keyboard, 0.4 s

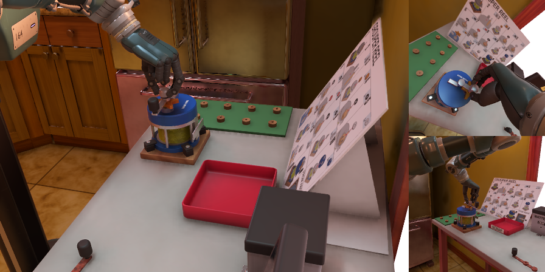R -111 384 834, 0 100 0, 96 0 -29, 17, tips 15 30 125, 25 61 126, 6 62 125, -10 43 56, -22 42 51. Base. Camera 554, -3 52 85, 100 6 0

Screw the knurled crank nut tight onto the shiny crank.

> e21 x15 index -1 -1 0
